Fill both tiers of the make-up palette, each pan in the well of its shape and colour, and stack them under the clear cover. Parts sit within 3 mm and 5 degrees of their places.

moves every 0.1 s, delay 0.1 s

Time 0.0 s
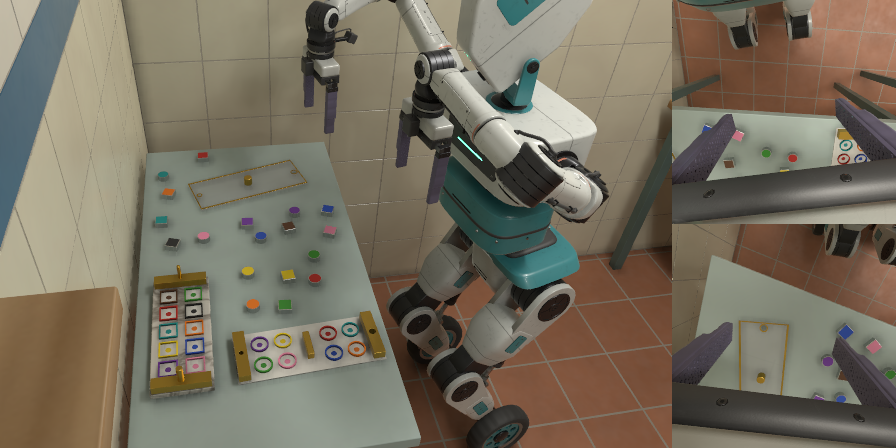C540 R503705599500600500539500408128e552635656 L557695518500600500539500408128e587639450

hold
B504500498
B514500494
B527500488
B540499482
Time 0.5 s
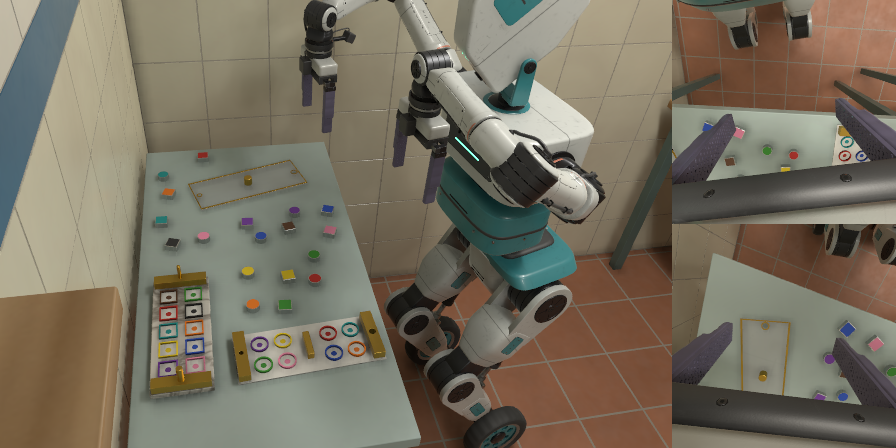C540 R499705599499600500537500407128e549635655 L551694517499600500537500407128e580639449

B551499477
B558499475
B561499473
R500500500 B561498473
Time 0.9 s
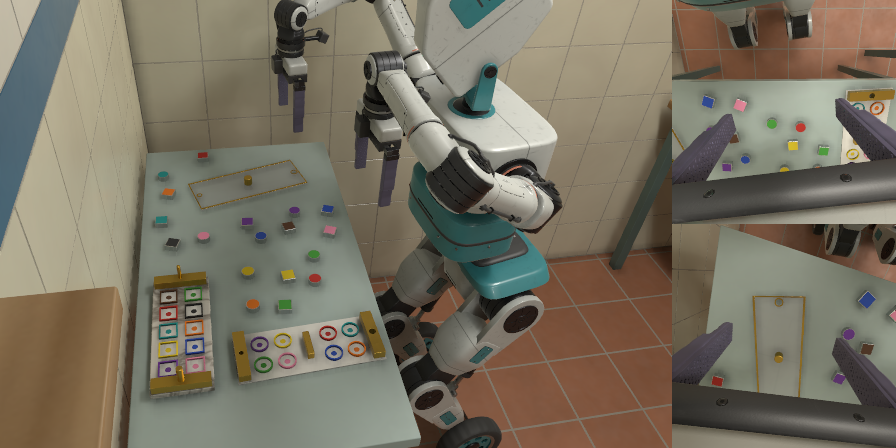C540 R480705599500600500530500405128e534635652 L525695513500600500530500405128e550639443

L500500501 B557498474
B550499477
B541499481
B530500487
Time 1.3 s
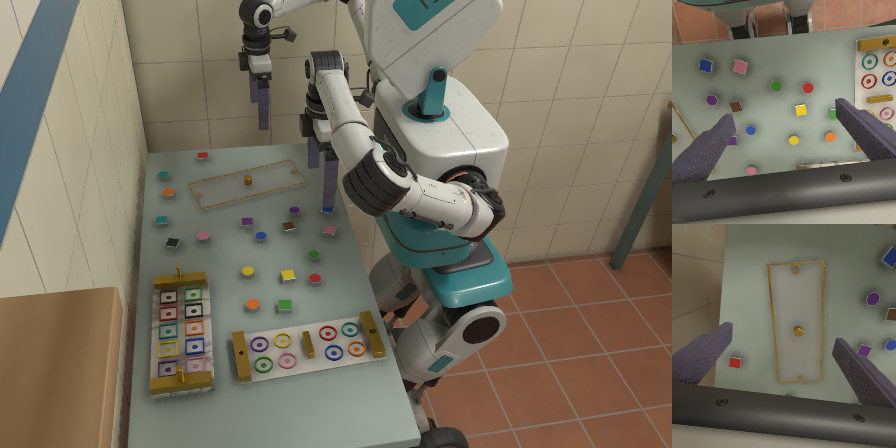C540 R462705602500600500523500403128e520635650 L501695513500600500523500403128e520639441

B517500493
hold
hold
hold
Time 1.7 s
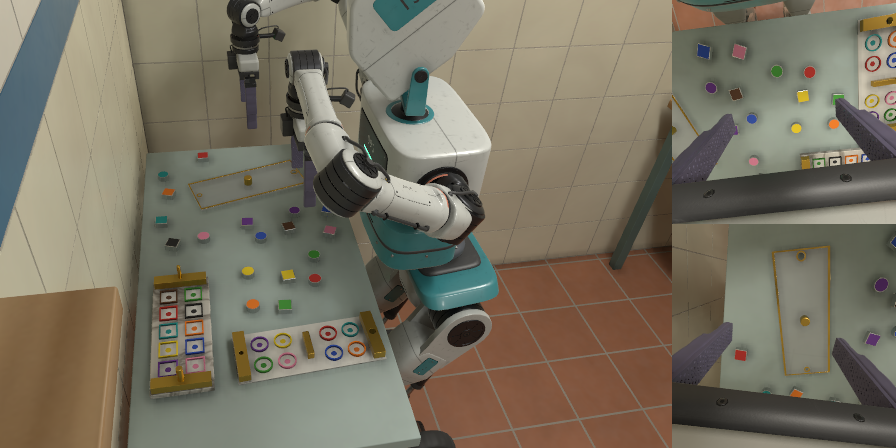C540 R459705602500600500522500402128e517635650 L497695513500600500522500402128e515639441

hold
hold
hold
R500500500
hold
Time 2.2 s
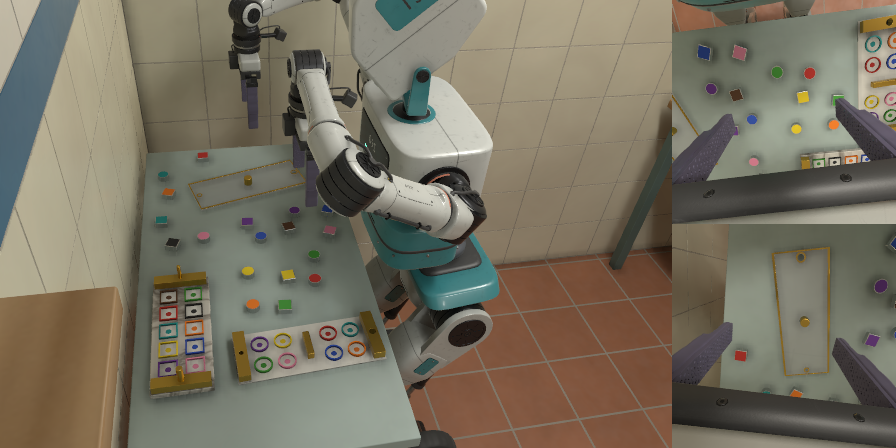C540 R459705602500600500522500402128e517635650 L497695513500600500522500402128e515639441

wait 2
L499505505500500500460
L498512511500500500460
L497522521500500500460
L495529529
